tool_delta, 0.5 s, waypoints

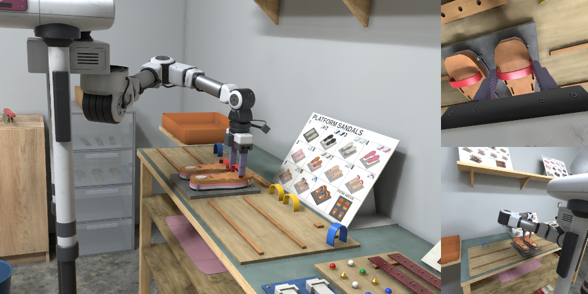R 77 427 1418, 0 100 0, 36 0 -93, 64. Base. Camera 508, 1 25 97, 100 -6 0

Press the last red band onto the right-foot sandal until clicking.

R500500512500500500491 B500500500
